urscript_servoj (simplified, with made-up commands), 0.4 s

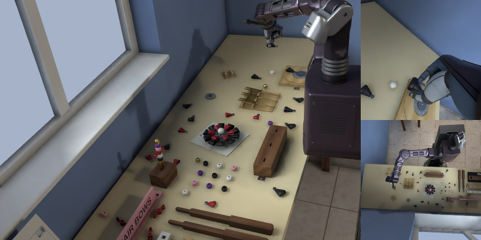R joints -5 112 -21 77 79 -71 96, 320 -668 172, 0 0 -100, -24 -97 0, 8, tips 13 24 105, 13 52 106, 6 37 60, -8 34 53, -18 33 48. Torso joints 629. Base. Camera 38 1107 1021, 32 -77 -55, -94 -30 -13
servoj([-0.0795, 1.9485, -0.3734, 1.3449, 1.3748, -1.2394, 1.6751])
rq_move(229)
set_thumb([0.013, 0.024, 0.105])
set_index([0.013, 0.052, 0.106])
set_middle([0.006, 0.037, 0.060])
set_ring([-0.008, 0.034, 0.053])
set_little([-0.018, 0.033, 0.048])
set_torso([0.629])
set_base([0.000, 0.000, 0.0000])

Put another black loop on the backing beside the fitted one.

servoj([-0.0772, 1.9504, -0.3758, 1.3491, 1.3742, -1.2401, 1.6786])
rq_move(255)
set_thumb([0.013, 0.027, 0.105])
set_index([0.013, 0.049, 0.106])
set_middle([0.006, 0.036, 0.060])
set_little([-0.018, 0.033, 0.047])
set_base([-0.022, -0.055, -0.0677])
